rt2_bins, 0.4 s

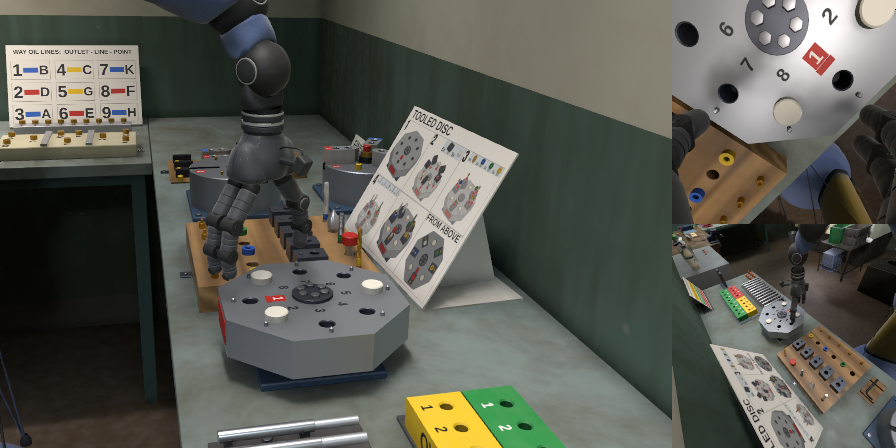R 401 -721 947, 0 1 -100, -98 -19 0, 135, tips 0 -80 177, 15 78 178, -15 78 178. Camera -167 -1609 1356, 59 74 -33, 79 -61 3

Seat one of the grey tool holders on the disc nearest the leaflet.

0 147 139 135 128 128 110 69 128 135 128 128 116 128 128 116 128
